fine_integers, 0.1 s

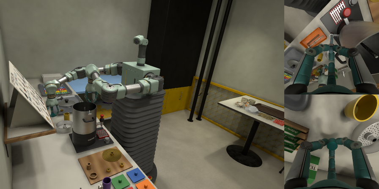R 599 -346 839, 0 0 -100, 14 99 0, 23, tips 0 -18 146, 18 10 146, -16 10 146. L 391 -75 1024, 0 0 -100, 20 98 0, 10, tips 0 12 147, 12 -7 147, -12 -7 146. Base. Camera 909 1035 1573, -63 -69 -35, -77 63 12
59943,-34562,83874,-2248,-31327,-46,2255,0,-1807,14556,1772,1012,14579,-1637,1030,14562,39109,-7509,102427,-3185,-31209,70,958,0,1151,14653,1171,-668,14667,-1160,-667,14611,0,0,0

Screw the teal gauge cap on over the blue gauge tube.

59856,-34585,91167,378,-31398,-61,767,100,-412,13863,-168,-143,13476,120,165,13662,39125,-7547,102427,-3187,-31213,65,1609,0,1597,14655,1516,-865,14662,-1511,-919,14608,-3,-8,0
